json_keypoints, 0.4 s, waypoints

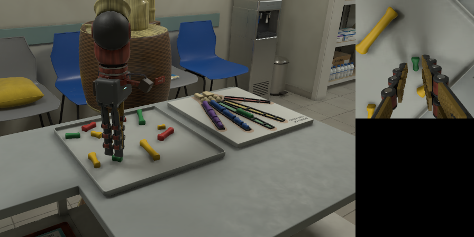R 534 -538 867, 0 -1 -100, 40 -92 1, 25. Base. Camera 1137 -1062 1289, -57 72 -40, 78 63 2
{"arm": {"points": [533.5, -537.6, 986.7, 524.8, -517.9, 866.5, 542.4, -558.7, 866.8]}, "base": [0.0, 0.0, 0.000]}

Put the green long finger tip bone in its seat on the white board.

{"arm": {"points": [534.7, -539.4, 969.3, 526.0, -519.7, 849.2, 543.7, -560.6, 849.4]}, "base": [0.1, -0.1, 0.000]}
